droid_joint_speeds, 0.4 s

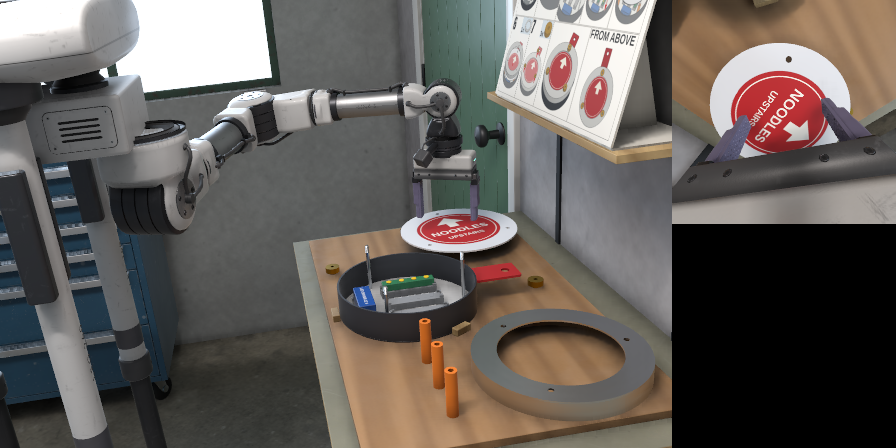R joints -69 96 88 90 -96 -92 98, 747 222 89, -1 0 -100, -87 49 0, 96. Torso joints 648. Base. Camera 426 -1020 564, 8 93 -35, 99 -12 -10

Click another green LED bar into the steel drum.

[0.11, -0.05, 0.02, -0.41, 0.07, 0.02, -0.26, 0.13, 0.000, 0.000, 0.000, 0.000]
